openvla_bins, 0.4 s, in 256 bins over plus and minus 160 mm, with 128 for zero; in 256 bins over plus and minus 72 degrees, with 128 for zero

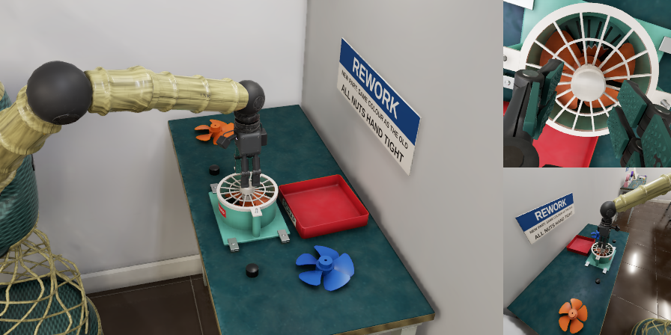R -11 17 1504, 0 82 58, -24 -56 79, 56. Camera 1025, 0 -82 -58

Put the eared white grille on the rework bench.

129 142 140 128 128 128 115
